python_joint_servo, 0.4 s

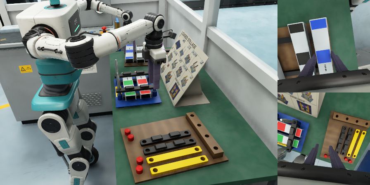R joints 103 47 -95 91 -81 94 26, 500 -260 1037, 0 0 -100, 32 -95 0, 41. L joints 78 85 -94 104 85 -75 -70, 374 471 875, 0 0 -100, -100 0 0, 56. Torso joints 399. Base. Camera 440 -1099 1539, -1 84 -55, 100 -2 -4
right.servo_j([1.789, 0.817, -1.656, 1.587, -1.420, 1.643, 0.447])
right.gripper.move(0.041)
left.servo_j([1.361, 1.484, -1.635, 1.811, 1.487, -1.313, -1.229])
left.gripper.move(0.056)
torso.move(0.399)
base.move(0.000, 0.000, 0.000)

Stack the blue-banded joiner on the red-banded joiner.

left.servo_j([1.413, 1.509, -1.567, 1.840, 1.521, -1.429, -1.233])
left.gripper.move(0.046)
